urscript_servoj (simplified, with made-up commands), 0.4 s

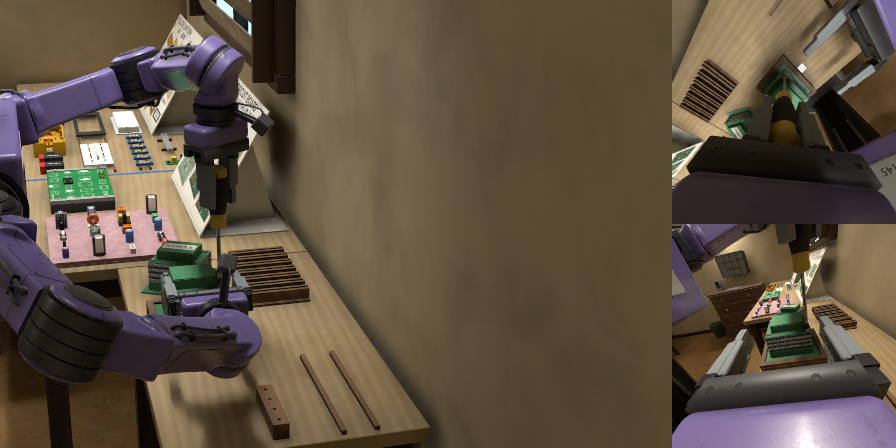R joints 81 76 68 122 22 -52 68, 379 -99 922, 2 100 0, 100 -2 0, 94. L joints 104 16 100 95 -30 -128 -110, 421 -20 1034, 0 0 -100, -84 -54 0, 33. Torso joints 677. Base. Camera 120 -1618 1591, 28 90 -35, 96 -29 2
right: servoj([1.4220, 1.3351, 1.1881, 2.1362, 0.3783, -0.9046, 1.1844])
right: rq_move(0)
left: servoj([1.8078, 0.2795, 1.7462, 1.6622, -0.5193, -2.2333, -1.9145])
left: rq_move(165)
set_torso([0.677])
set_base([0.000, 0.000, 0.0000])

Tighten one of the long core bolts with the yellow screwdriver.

right: servoj([1.4224, 1.3356, 1.1882, 2.1370, 0.3779, -0.9043, 1.1850])
left: servoj([1.8232, 0.2820, 1.7417, 1.6572, -0.5081, -2.2313, -1.9030])
left: rq_move(255)
